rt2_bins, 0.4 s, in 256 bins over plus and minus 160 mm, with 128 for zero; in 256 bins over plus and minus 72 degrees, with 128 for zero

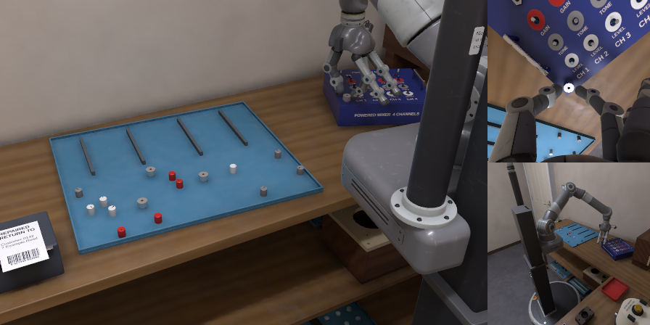R 615 -103 904, -4 -2 -100, -87 -49 4, 23, tips 0 -24 176, 30 125 157, 0 22 178, -30 124 158. Base. Camera -567 599 1549, 79 -28 -55, -33 -94 0

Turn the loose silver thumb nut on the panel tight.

0 128 128 129 128 128 192 210 128 130 128 128 128 128 128 127 128 128 128 128 128 128 128
